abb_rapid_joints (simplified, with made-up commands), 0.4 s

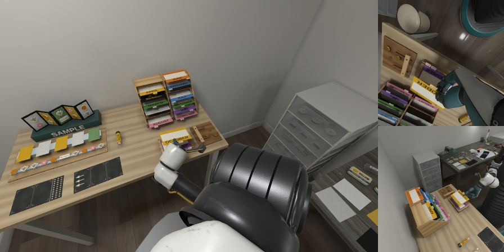R joints -18 9 122 -21 -78 -134, 345 -391 105, 72 -65 -24, -20 14 -97, 0, tips 15 40 124, 24 53 124, 6 51 125, -10 43 56, -22 42 51. Torso joints 459. Base. Head -55 48. Camera 35 -68 710, 39 -55 -74, -82 -58 0
MoveAbsJ [-17.7,8.6,122.1,-20.5,-77.6,-134.4], v10, fine, tool0;
g_MoveTo 0.0;
Set_thumb [14.9,39.8,124.0];
Set_index [23.7,52.8,124.5];
Set_middle [6.1,51.5,125.1];
Set_ring [-10.3,42.6,56.1];
Set_little [-21.9,41.8,50.7];
Set_torso [459.1];
Set_base [0.0,0.0,0.0];
Set_head [-54.7,47.9];

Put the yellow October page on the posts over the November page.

MoveAbsJ [-17.3,8.6,121.6,-20.5,-77.5,-134.4], v10, fine, tool0;
Set_thumb [15.6,53.3,119.0];
Set_index [22.4,47.9,122.4];
Set_middle [5.5,45.2,122.3];
Set_ring [-10.4,42.9,56.1];
Set_little [-21.5,41.8,50.6];
Set_base [0.1,0.1,0.0];
